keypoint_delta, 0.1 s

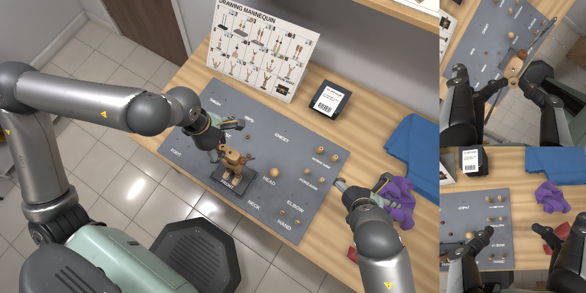R 319 783 127, 28 86 43, 82 2 -57, 67, tips 0 -43 145, 23 103 129, 0 42 147, -23 102 130. L -52 680 234, 26 97 -2, -7 0 -100, 16, tips 0 19 144, 23 -85 142, 0 -15 146, -23 -79 144. Base. Camera 1049, -8 94 32, 100 9 0

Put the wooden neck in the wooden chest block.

R500500500496500503504500498t500500500i500500500m500500500r500501499 L504502500501500515499499486t500494498i500496498m500508497r500500500 B500500500
